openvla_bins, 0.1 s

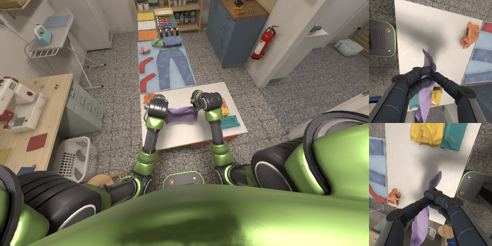R 65 -102 771, -9 23 97, 46 87 -17, 0, tips 0 -6 142, 12 -4 145, -12 3 145. L -126 -77 755, 1 22 98, -21 -95 21, 1, tips 0 12 145, 12 -7 147, -12 -5 146. Base. Head -9 63. Camera 1803, 0 -45 -89

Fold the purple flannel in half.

136 132 128 128 128 128 0 128 128 128 128 128 128 128 128 128 136 132 128 128 128 128 0 128 128 128 128 128 128 128 128 128 128 128 128 128 128
